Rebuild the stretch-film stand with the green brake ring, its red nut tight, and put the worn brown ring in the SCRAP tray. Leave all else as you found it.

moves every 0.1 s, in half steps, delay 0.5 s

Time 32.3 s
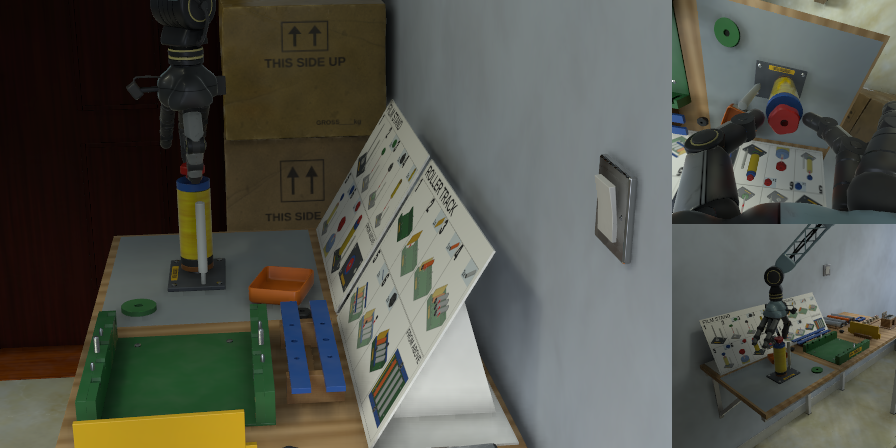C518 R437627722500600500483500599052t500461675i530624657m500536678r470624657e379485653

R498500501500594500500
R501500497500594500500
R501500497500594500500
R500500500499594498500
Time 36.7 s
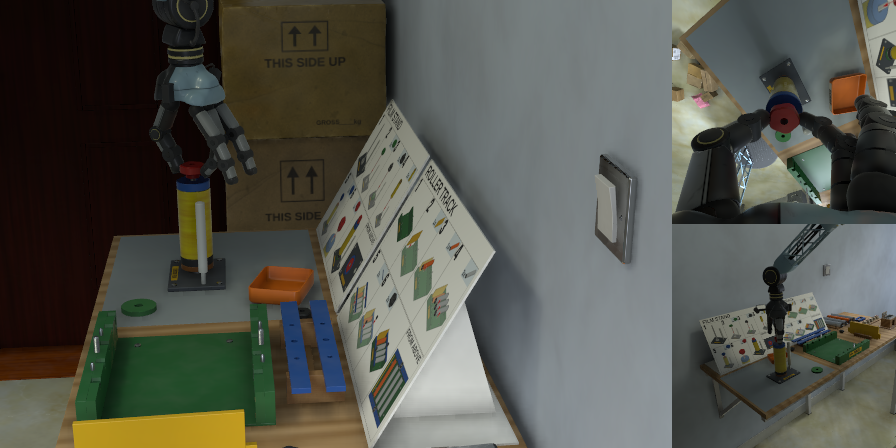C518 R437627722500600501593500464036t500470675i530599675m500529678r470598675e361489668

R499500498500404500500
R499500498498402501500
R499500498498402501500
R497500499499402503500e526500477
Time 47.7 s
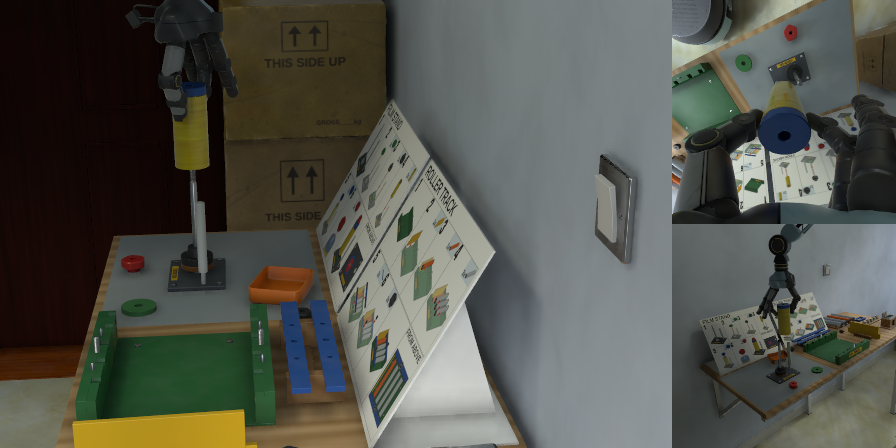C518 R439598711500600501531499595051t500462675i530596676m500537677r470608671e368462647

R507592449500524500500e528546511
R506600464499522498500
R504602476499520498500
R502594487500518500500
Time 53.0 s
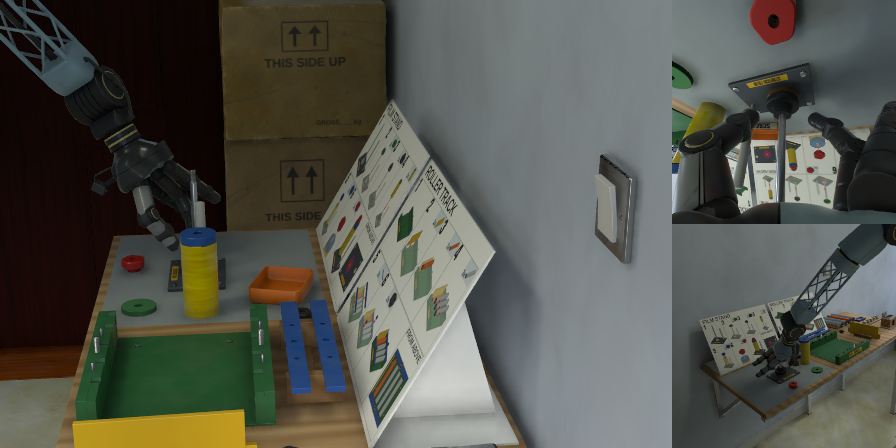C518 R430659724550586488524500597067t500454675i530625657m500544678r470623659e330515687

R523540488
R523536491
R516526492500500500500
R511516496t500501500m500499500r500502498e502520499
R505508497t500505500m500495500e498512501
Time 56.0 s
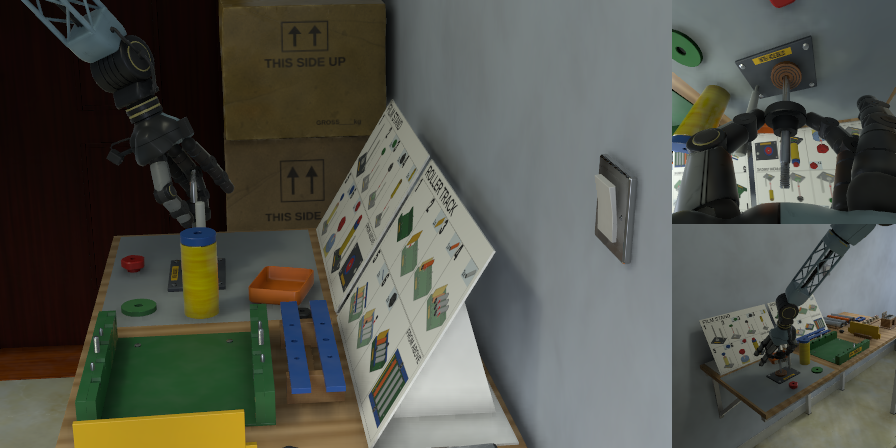C518 R436648721540591489525500597052t500463675i530602673m500538678r470606671e346500679

R503474501505500516500t500508498r500498501
R501456502
R500434500502500503500
R500420500
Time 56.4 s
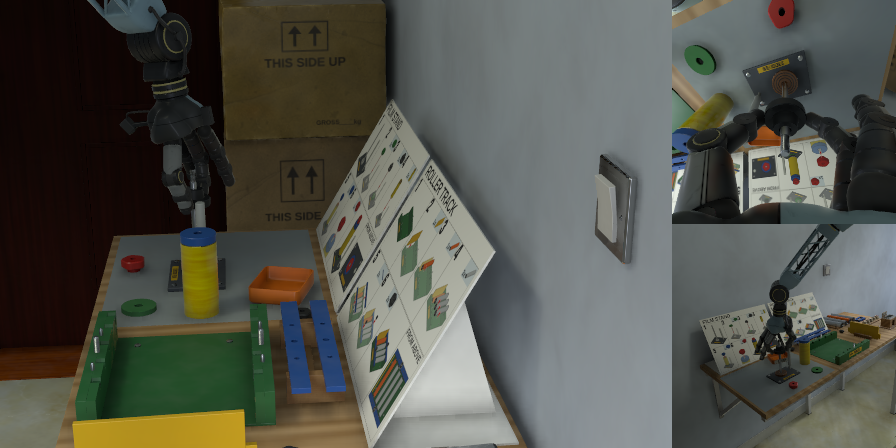C518 R437640721513599497524500597051t500463676i530596676m500538678r470600674e368492665

R500416500501506502500e483448491
R499422503501516502500e478454495
R494444513498524501500e478474502
R491474524498530501500e480500514
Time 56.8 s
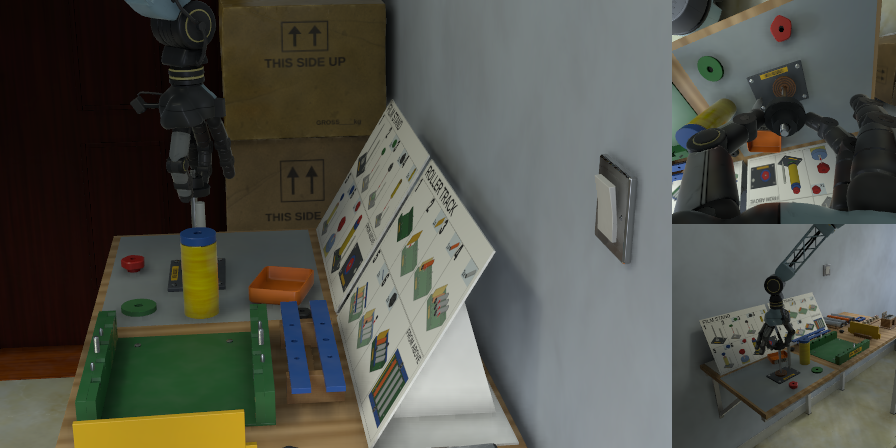C518 R437634722501600500524500597051t500463676i530595677m500537678r470597675e375490658

R487510541500534500500
R483542557500538500500
R475568564500538500500
R471580564500538500500
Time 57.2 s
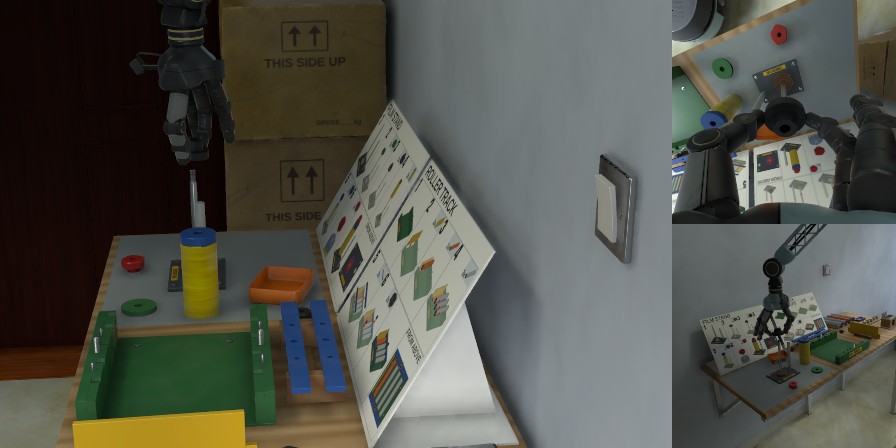C518 R437617722500600501529499596051t500463676i530595677m500537678r470597676e372478655

R467584557502536499500
R458586551502536499500
R452586545502536499500
R446586542502536499500
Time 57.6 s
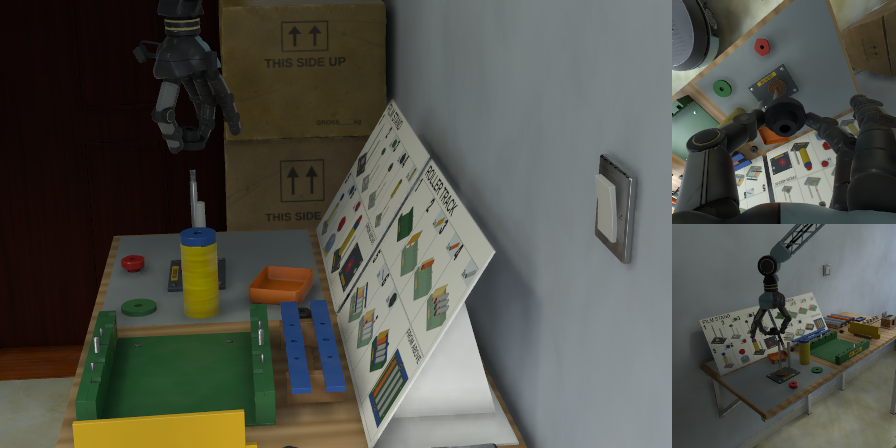C518 R435618730500600500552500585051t500463676i530595677m500537678r470597676e368484661

R444586539502536499500
R442586535502534499500
R442580532502532499500
R446572526502530499500
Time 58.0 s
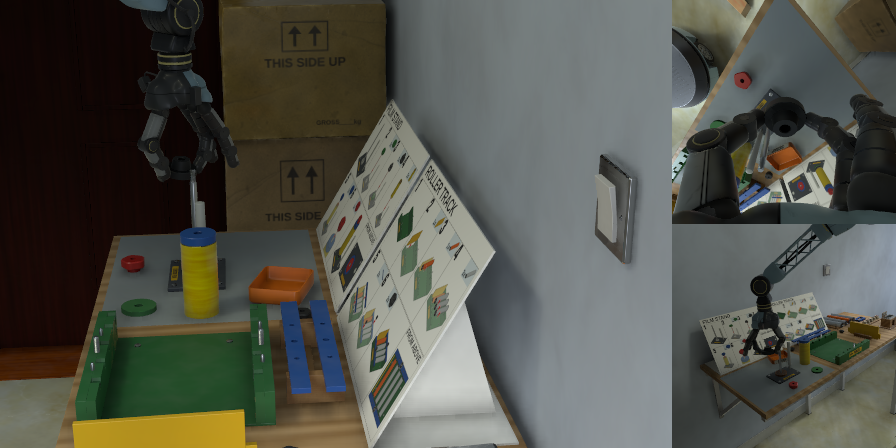C518 R427636743499600499574501567051t500463676i530595677m500537678r470597676e364502670

R456562520502524499500
R476550510502514499500
R489536504502506499500
R496526500
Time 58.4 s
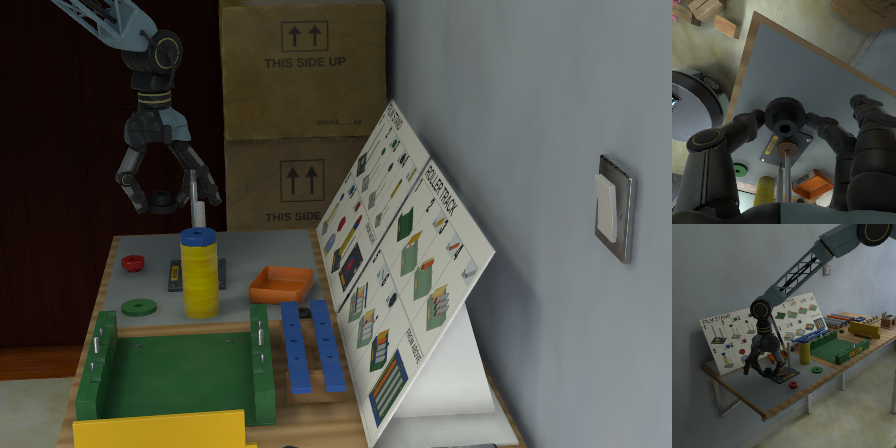C518 R416654751499600499589501545051t500463676i530595677m500537678r470597676e357519677

R498516501t500504499m500494499
R499510498t500499500m500499500
R502504499m500501500
hold
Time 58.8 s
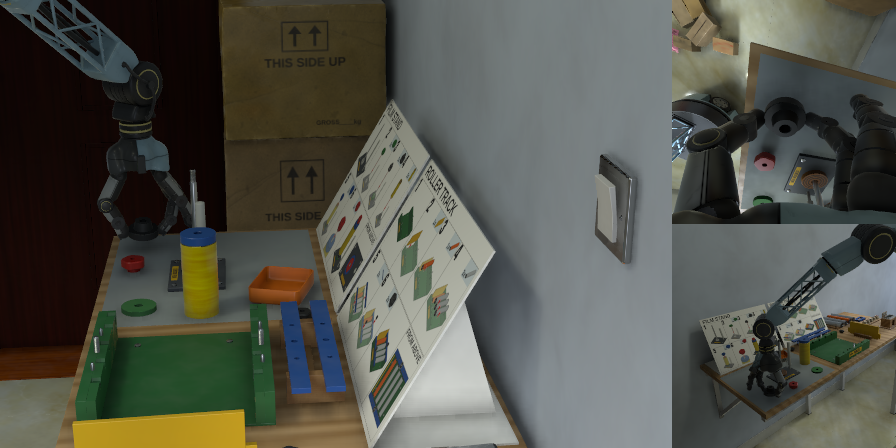C518 R406668756500600499596500528051t500463676i530595677m500537678r470597676e352531680

Rt500499500m500501500
Rm500501500
Rt500494500i500502499m500505500r500502499
Rt500491500i500516491m500507500r500514492
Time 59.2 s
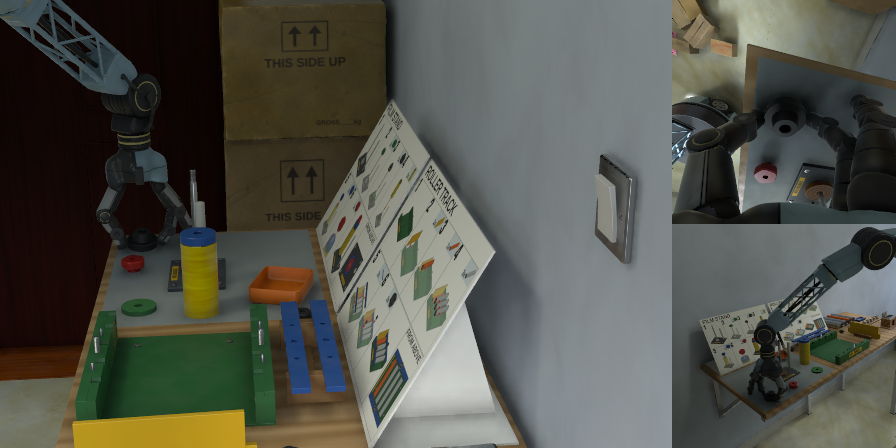C518 R406673756500600500596500528052t500462676i530595677m500538678r470597676e352535680

Rt500490500i500517491m500508500r500517490
R499500498t500492500i500516490r500516490
R499488498i500515489m500505500r500513490
R499466498t500499500i500514489m500501500r500512490e490468506
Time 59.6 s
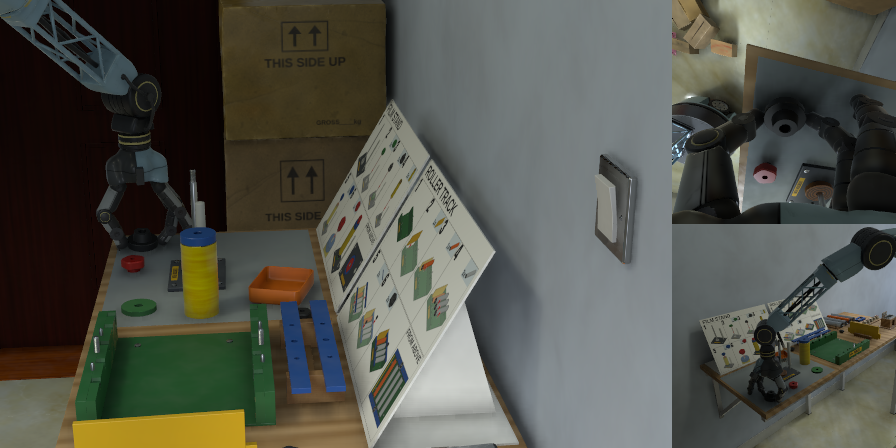C518 R406673756500600500596500528055t500461676i530595677m500539678r470597676e352535680

R500450500t500503500i500509493m500495500r500507494
R500452500497496499500t500507500i500499501m500489499r500499501
R503466493495490499500t500502500i500501499m500498500r500502498
R511482487492482498500r500502498
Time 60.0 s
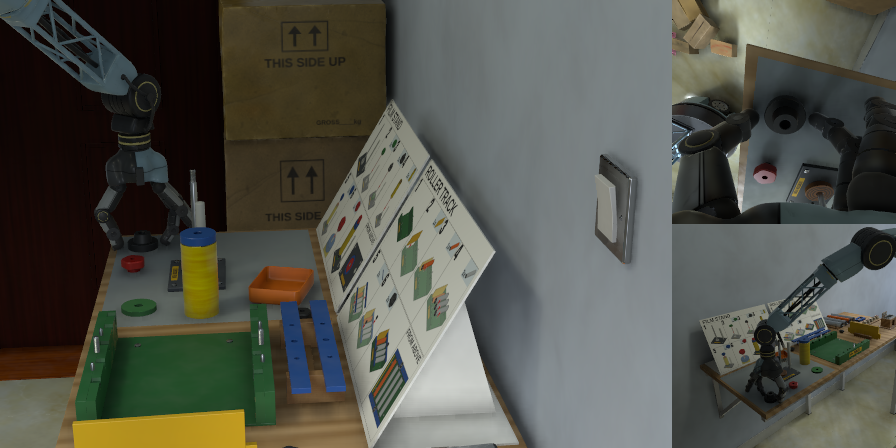C518 R406673756500600500596500528068t500454676i530609669m500545678r470611668e352535680

R521492473485472495500
R534500456479460489500
R542502446477450486500
R544502438476446484500
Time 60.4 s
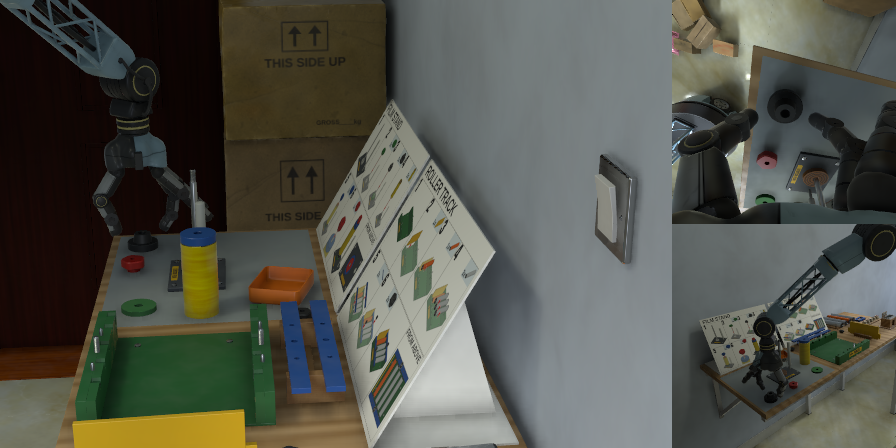C518 R406664756500600500596500529066t500453676i530623659m500543678r470623659e350527681

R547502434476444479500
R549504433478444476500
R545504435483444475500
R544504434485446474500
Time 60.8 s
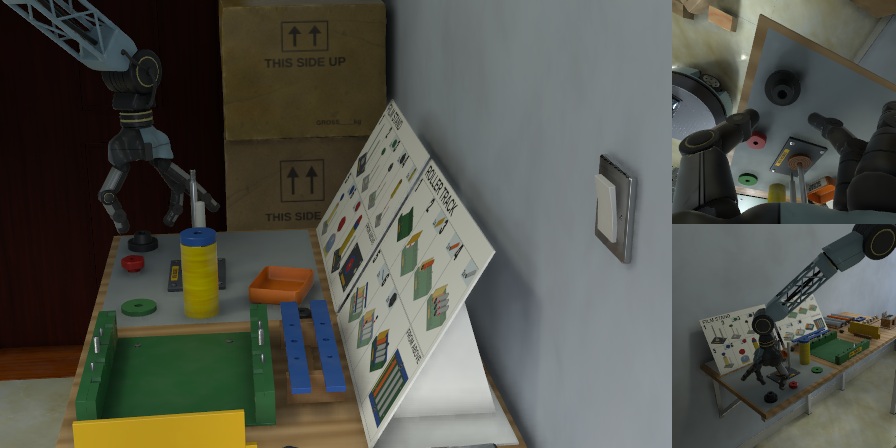C518 R411662750506599490588499548066t500454676i530624657m500544678r470624657e350527681

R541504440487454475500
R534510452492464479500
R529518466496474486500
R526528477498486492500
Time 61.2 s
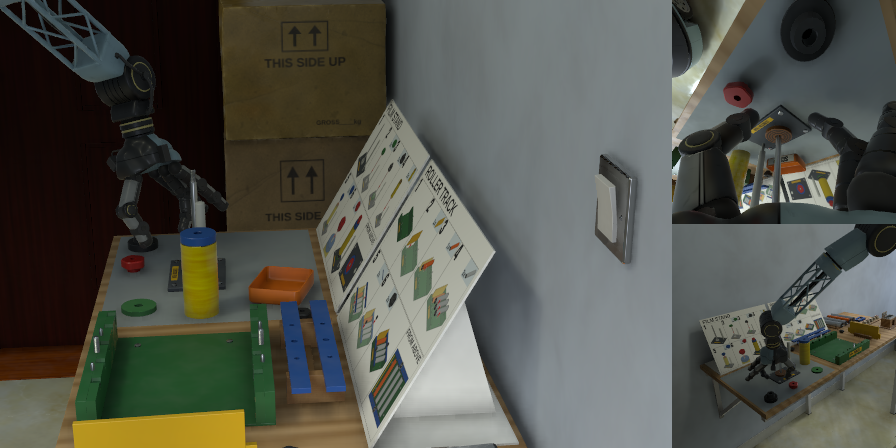C518 R421663737525595481561500579067t500454676i530624657m500544678r470625657e345523683

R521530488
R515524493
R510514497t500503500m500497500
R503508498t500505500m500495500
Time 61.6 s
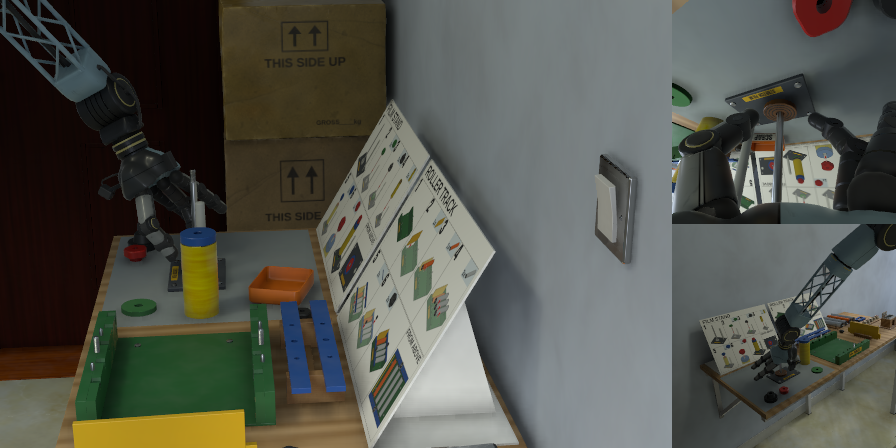C518 R430664725544588485533500594067t500454676i530624657m500544678r470625657e337519686

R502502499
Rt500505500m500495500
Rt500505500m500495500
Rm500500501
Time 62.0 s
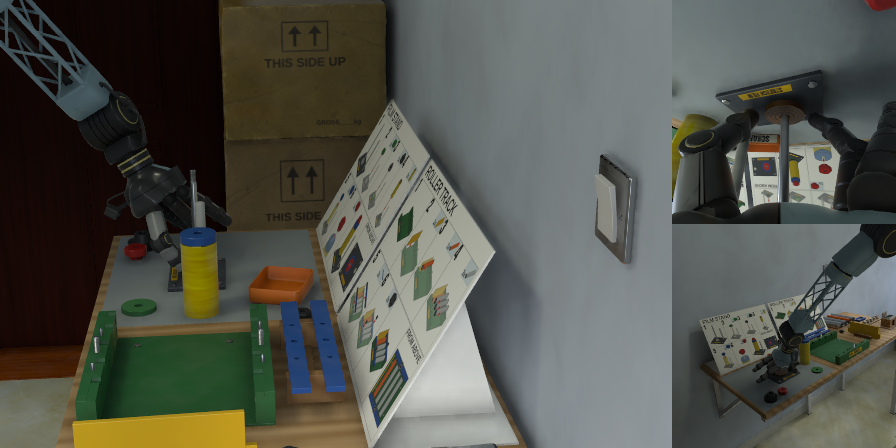C518 R435670721550586488524500597067t500454676i530624657m500544678r470625657e338524686

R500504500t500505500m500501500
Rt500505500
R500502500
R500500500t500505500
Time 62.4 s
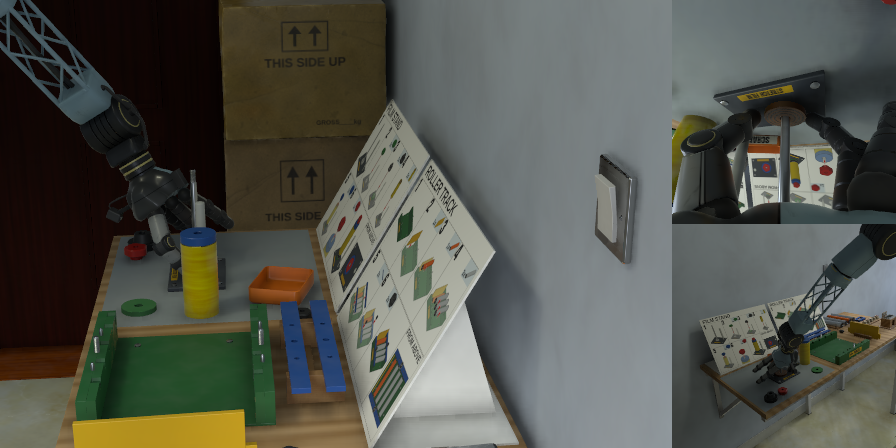C518 R436671721550586487524500597060t500456676i530624657m500540678r470625657e338525686

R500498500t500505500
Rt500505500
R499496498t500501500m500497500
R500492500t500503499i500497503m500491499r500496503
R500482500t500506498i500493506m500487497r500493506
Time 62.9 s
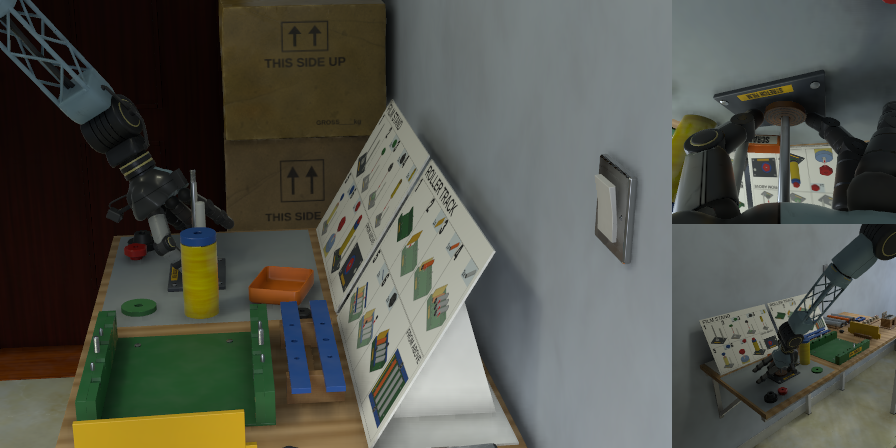C518 R436671721550586487524500597056t500460676i530624657m500540678r470625657e338525685

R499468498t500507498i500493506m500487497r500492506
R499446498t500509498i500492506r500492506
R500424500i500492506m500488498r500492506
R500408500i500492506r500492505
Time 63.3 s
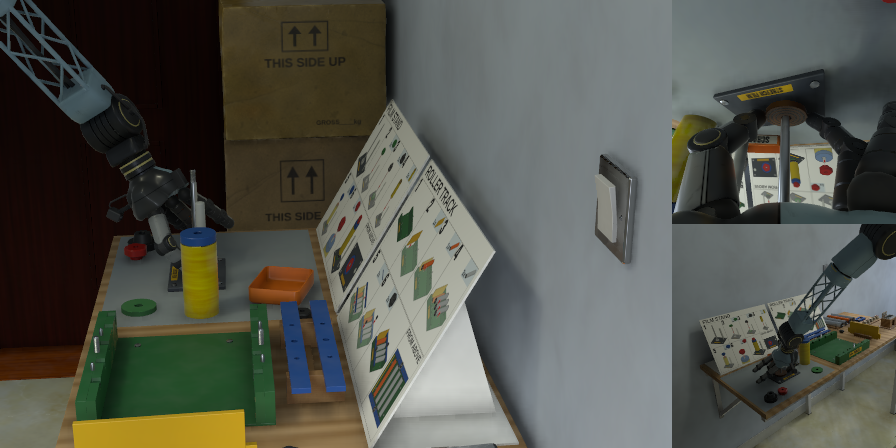C518 R436671721550586487524500597054t500463676i530624657m500541678r470625657e338525686

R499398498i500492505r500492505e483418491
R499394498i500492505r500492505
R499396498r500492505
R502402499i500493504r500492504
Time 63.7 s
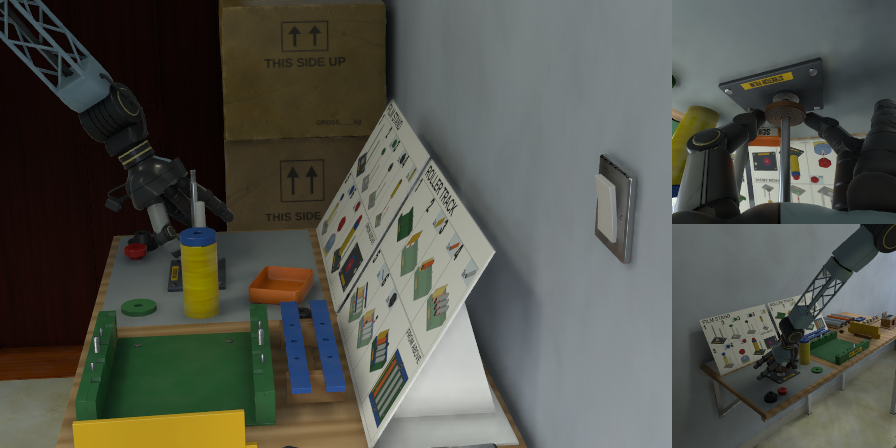C518 R436664721550586488524500597051t500463676i530617664m500538678r470616664e337518685

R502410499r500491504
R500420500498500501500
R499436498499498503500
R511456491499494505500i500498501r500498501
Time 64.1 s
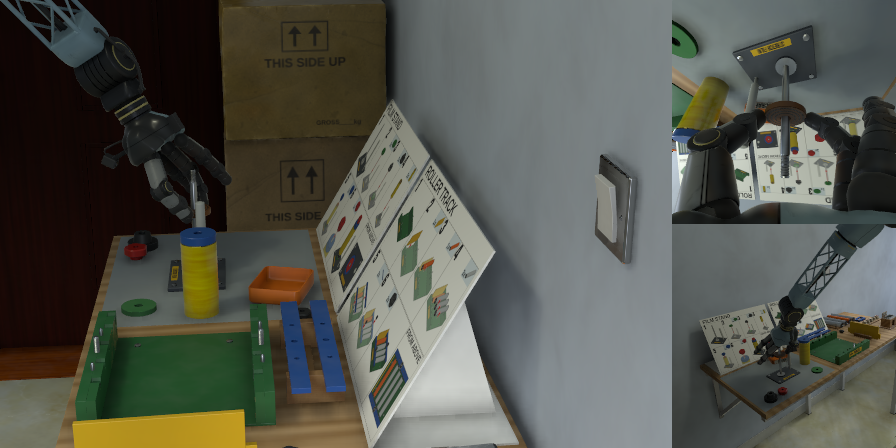C518 R436643721550586489524499597051t500464676i530607671m500538678r470606670e334501684

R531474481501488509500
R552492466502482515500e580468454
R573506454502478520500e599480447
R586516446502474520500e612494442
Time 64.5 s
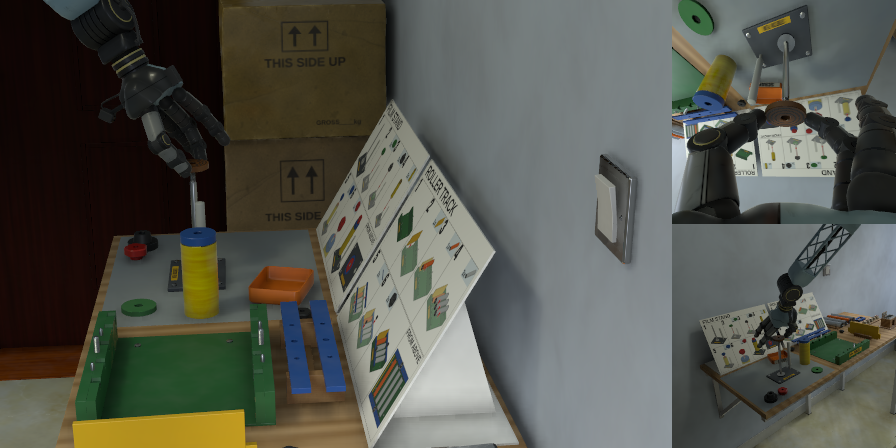C518 R436623721550586488524499597051t500464676i530600674m500538678r470596675e333485679

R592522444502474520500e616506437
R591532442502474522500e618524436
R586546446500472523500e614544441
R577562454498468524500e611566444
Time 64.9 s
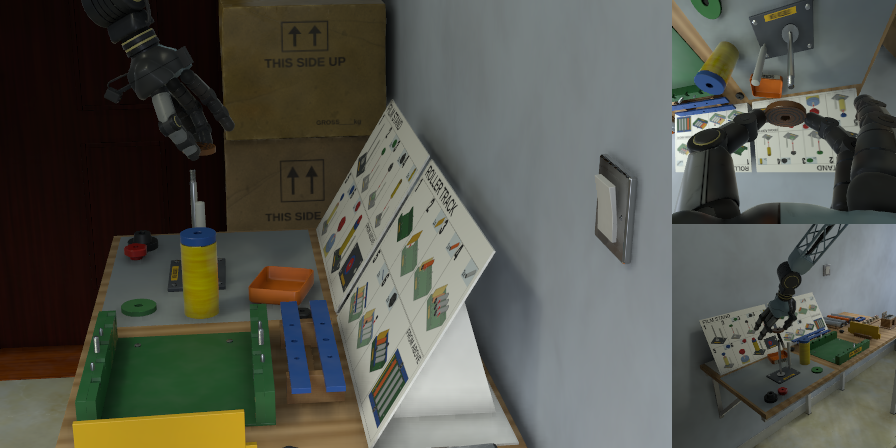C518 R440617719546588492517500599051t500464676i530599675m500538678r470595676e342477672

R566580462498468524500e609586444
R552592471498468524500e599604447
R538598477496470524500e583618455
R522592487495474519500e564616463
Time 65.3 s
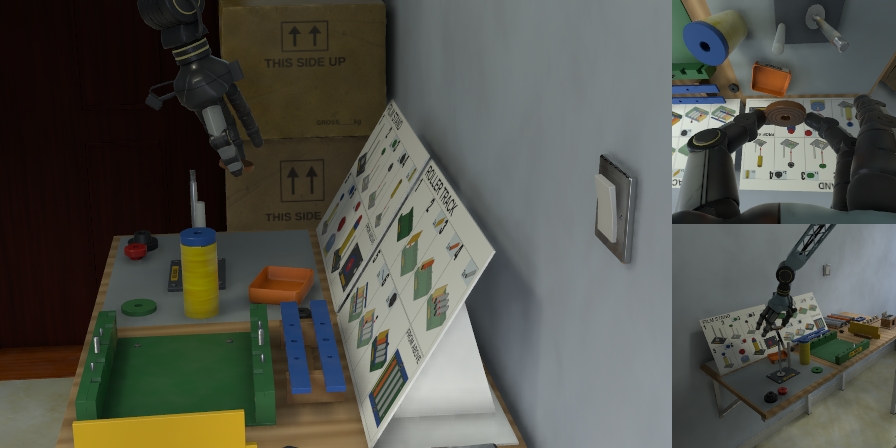C518 R457621708534594500498501600051t500464676i530599675m500538678r470594676e365478660

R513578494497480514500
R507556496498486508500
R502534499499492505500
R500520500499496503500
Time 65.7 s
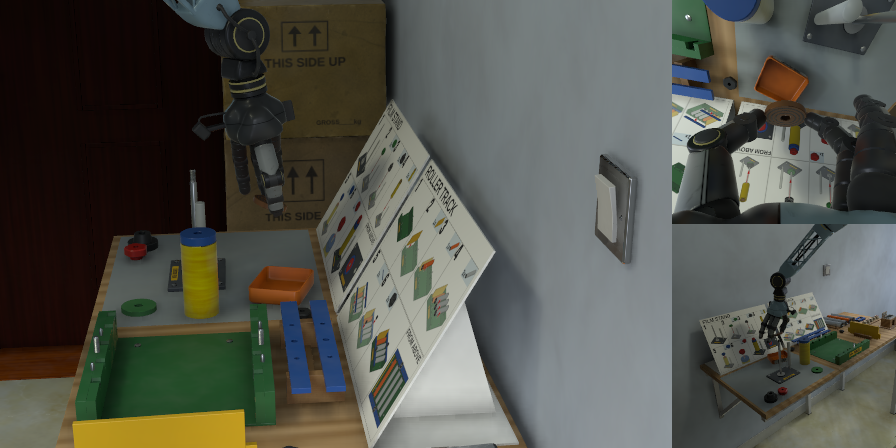C518 R473635699516599503475501597051t500464676i530599675m500538678r470594676e387496649

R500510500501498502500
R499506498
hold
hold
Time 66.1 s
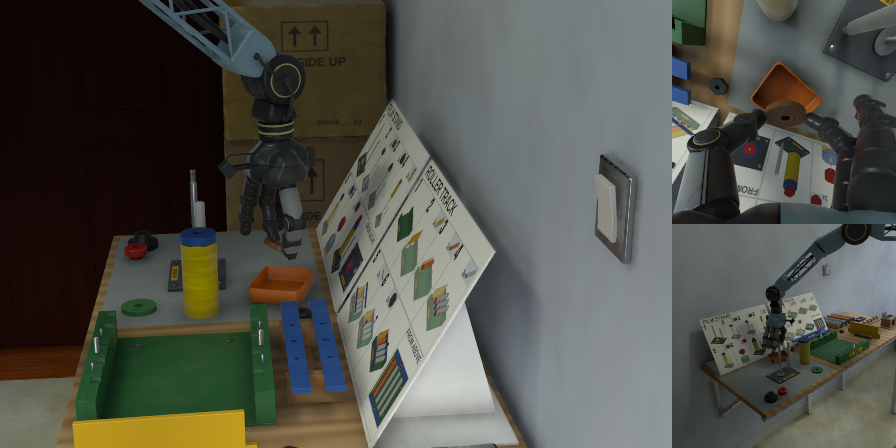C518 R477654697502600500458501591051t500464676i530599675m500538678r470594676e397518644

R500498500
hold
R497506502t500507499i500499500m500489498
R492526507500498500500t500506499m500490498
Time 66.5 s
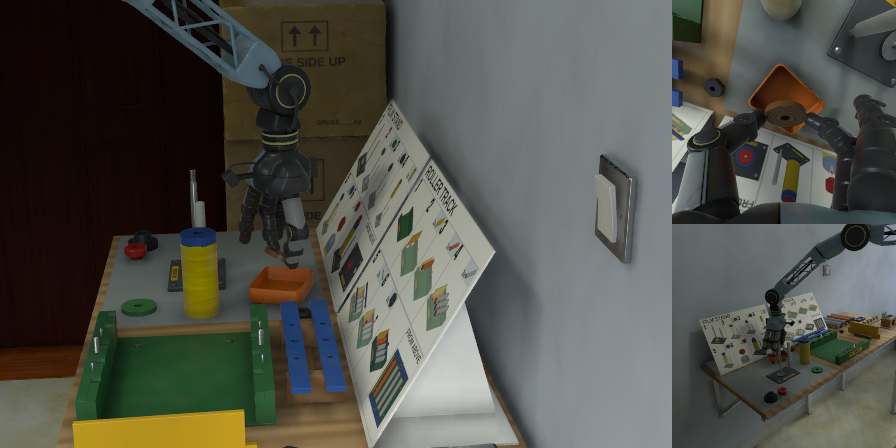C518 R477658697500600500456500590051t500464676i530599675m500538678r470594676e398523643

R492540507i500498500
R496544505t500506499i500497501m500491499
R497536502499500498500i500498501r500501500
R497528499t500505499i500501500
R500516500t500503499i500501500m500495499
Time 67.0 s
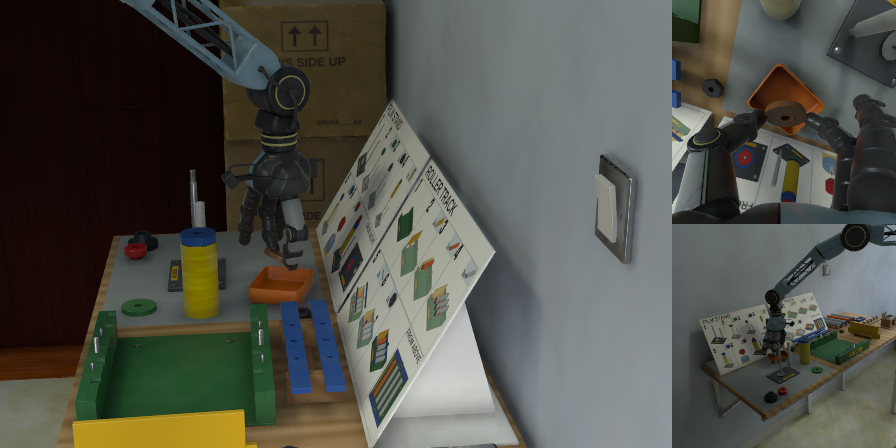C518 R477659697500600500456500590051t500464676i530598675m500538678r470594676e398523643

R500510500t500501500m500499500r500499500
R500504500t500499500i500499500m500501500
hold
Rt500499500m500501500
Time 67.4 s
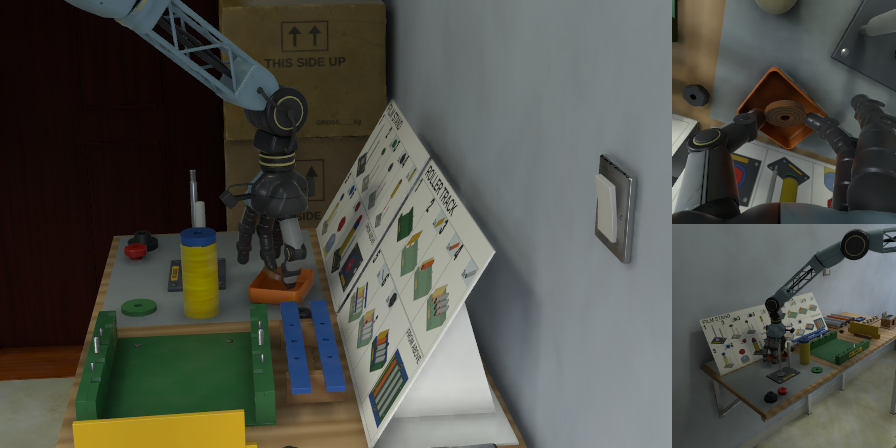C518 R476667698500600499455500589052t500463676i530595676m500538678r470595676e397532644

Rt500498500
Rt500496500i500502499m500502500r500502499
Rt500495500i500513493r500513494
Ri500517491m500500499r500520489
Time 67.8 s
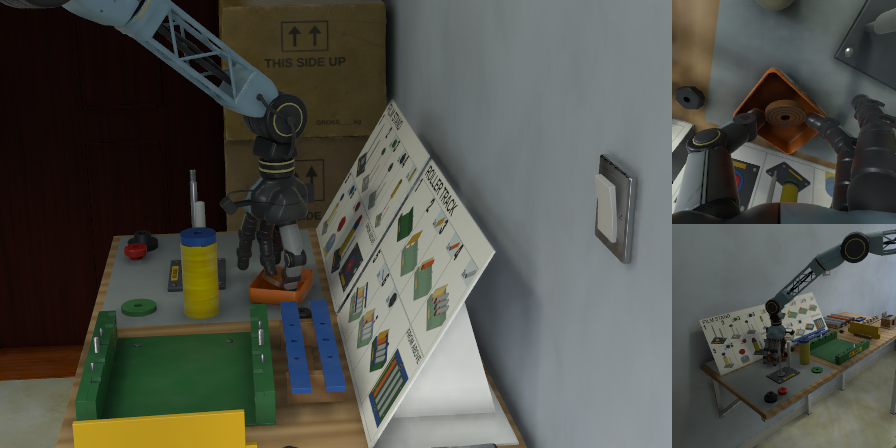C518 R476670698500600500455501589054t500462676i530596676m500540678r470594676e397534644

R499492498t500498500i500516490m500499500
R499476498i500513491r500513491
R500458500i500511492r500510492
R500450500i500509493r500509493
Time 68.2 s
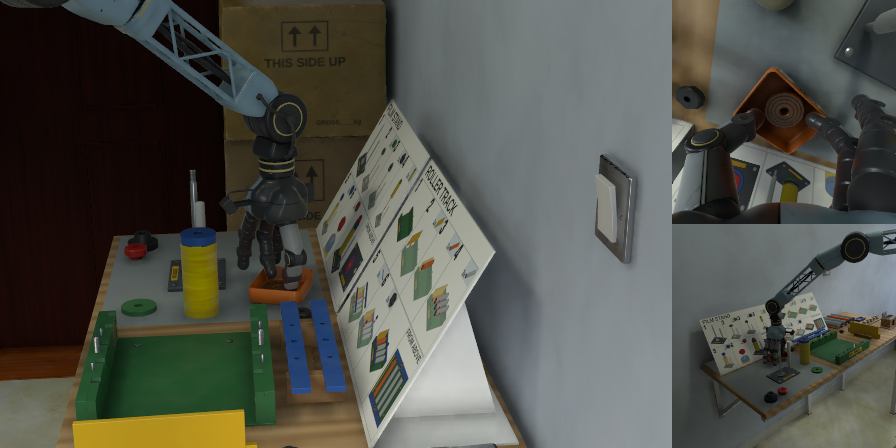C518 R476669698500600500455501589058t500460676i530597675m500541678r470596675e397534644

R500454500i500505496r500506495
R499466498i500503497r500504497
R499480498
hold
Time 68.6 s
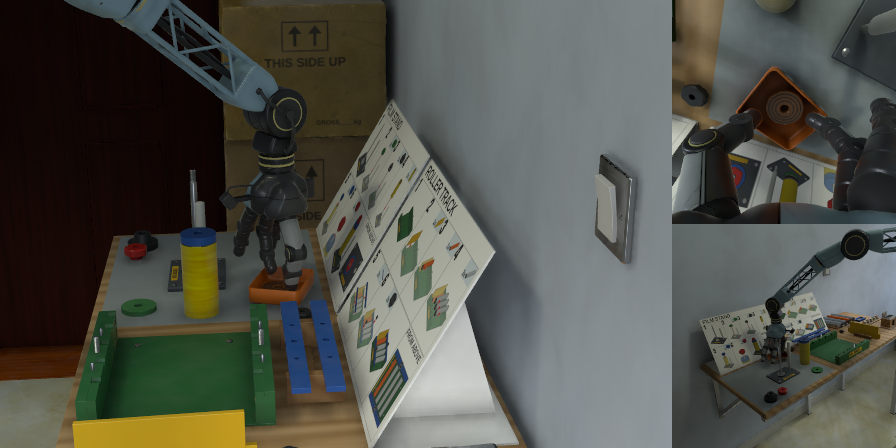C518 R476666698501600500455500589060t500458676i530616663m500541678r470616664e397532644

R500498500
hold
hold
Rt500498501m500502501
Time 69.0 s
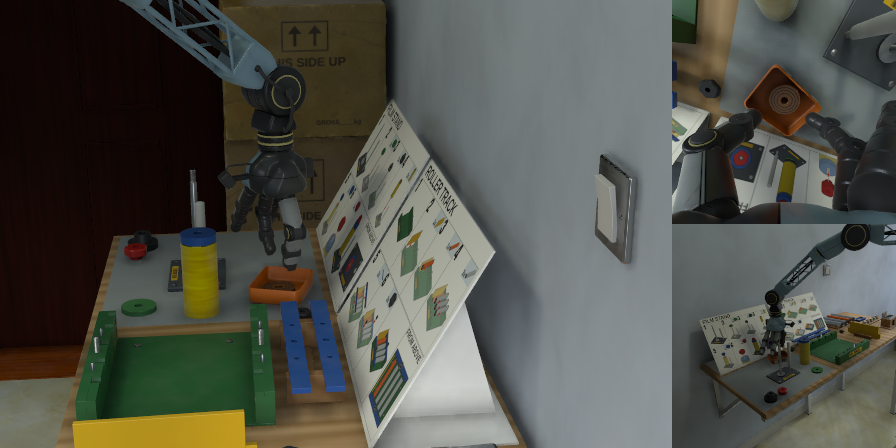C518 R476658698501600500455500589060t500458676i530624658m500540678r470623658e397523644

Rt500486504m500513503
Rt500469505m500530504
Rt500458500m500540500
Rt500464497m500535496
Rt500479496m500522495
